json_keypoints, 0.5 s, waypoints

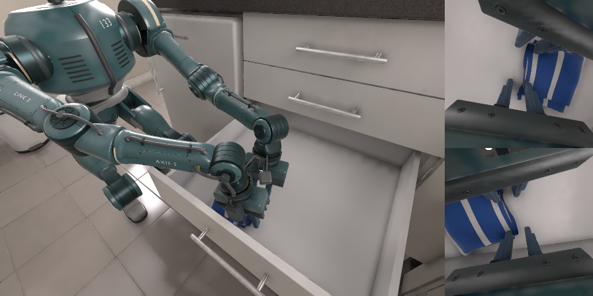R 646 -14 503, 18 9 -98, 96 20 20, 25. L 627 65 494, 5 -22 -97, -97 -25 1, 26. Camera 776 -222 976, -51 54 -67, 77 63 -8
{"right": {"points": [623.8, -24.6, 620.5, 623.8, -18.1, 498.5, 667.5, -9.0, 507.5]}, "left": {"points": [620.7, 91.5, 611.0, 604.5, 58.8, 494.4, 648.6, 70.3, 494.0]}}

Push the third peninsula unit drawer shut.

{"right": {"points": [613.1, -26.5, 650.4, 613.9, -19.9, 528.5, 657.5, -10.8, 537.7]}, "left": {"points": [610.4, 90.2, 641.5, 594.7, 58.0, 524.7, 638.8, 69.5, 524.5]}}
